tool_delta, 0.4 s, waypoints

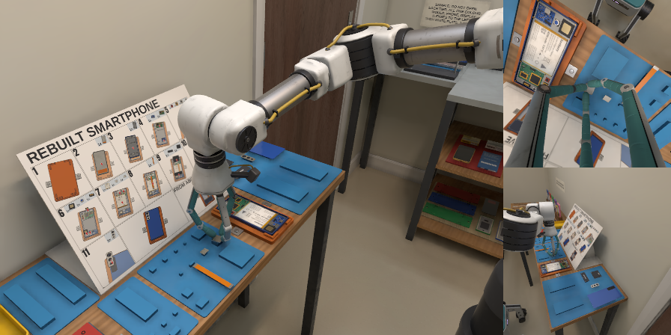R -65 593 644, 5 100 7, -58 9 -81, 9, tips 0 -6 196, 11 1 198, -14 5 199. Base. Camera 612, 1 54 84, 100 -1 0

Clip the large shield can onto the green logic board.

R499496491499500500492t500500500i489499497m511497497 B500500500
